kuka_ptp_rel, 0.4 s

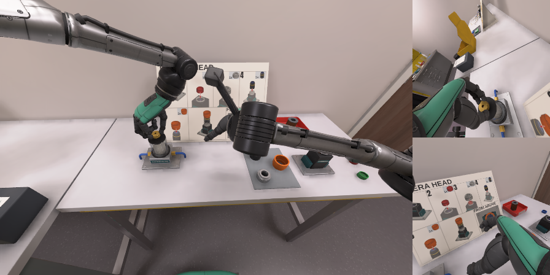R joints 78 41 -70 135 30 -102 135, 479 -51 156, 44 46 -77, 71 -70 -1, 84, tips 15 -3 124, 24 96 125, 7 96 125, -10 40 66, -21 39 59. L joints 132 13 -132 83 117 -102 160, 503 148 128, 0 0 -100, 33 -94 0, 17, tips 16 -30 124, 24 -61 125, 6 -63 125, -10 -40 61, -21 -40 55. Torso joints 223. Base. Head -2 34. Camera 154 -3 428, 73 -2 -68, -3 -100 0

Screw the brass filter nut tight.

R: PTP_REL {A1 0.04, A2 -0.03, A3 0.05, A4 0.01, A5 0.06, A6 -0.06, A7 -0.02}
R: GRIP(84.3)
L: PTP_REL {A1 4.86, A2 12.83, A3 3.39, A4 22.93, A5 -25.68, A6 13.97, A7 -28.91}
L: GRIP(1.9)
L: SET_thumb({thumb_x -0.4, thumb_y -1.1, thumb_z -0.3})
L: SET_ring({ring_x 0.1, ring_y -0.3, ring_z -3.0})
L: SET_little({little_x -0.6, little_y -0.8, little_z -2.4})
